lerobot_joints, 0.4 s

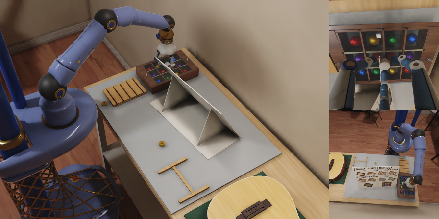R joints -11 52 -10 69 10 58 34, 649 60 85, 3 2 -100, 82 -57 1, 38, tips 0 -27 146, 24 14 147, -23 13 146. Torso joints 531. Base. Camera -215 -1237 1441, 37 57 -73, 84 -55 0
{"j1.pos": -10.8, "j2.pos": 52.4, "j3.pos": -9.9, "j4.pos": 68.6, "j5.pos": 10.5, "j6.pos": 58.2, "j7.pos": 34.5, "grip.pos": 27, "thumb_x.pos": 0.0, "thumb_y.pos": -26.9, "thumb_z.pos": 146.2, "index_x.pos": 23.8, "index_y.pos": 13.6, "index_z.pos": 146.6, "middle_x.pos": -22.8, "middle_y.pos": 13.4, "middle_z.pos": 146.5, "t1.pos": 531.4, "forward.pos": 0.0, "left.pos": 0.0, "turn_left.pos": 0.0}

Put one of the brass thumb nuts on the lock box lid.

{"j1.pos": -10.9, "j2.pos": 51.5, "j3.pos": -10.0, "j4.pos": 69.0, "j5.pos": 10.4, "j6.pos": 58.7, "j7.pos": 34.5, "grip.pos": 31, "thumb_x.pos": 0.0, "thumb_y.pos": -30.1, "thumb_z.pos": 146.5, "index_x.pos": 26.1, "index_y.pos": 15.4, "index_z.pos": 146.4, "middle_x.pos": -26.0, "middle_y.pos": 15.5, "middle_z.pos": 146.8, "t1.pos": 531.5, "forward.pos": 0.0, "left.pos": -0.1, "turn_left.pos": 0.0}
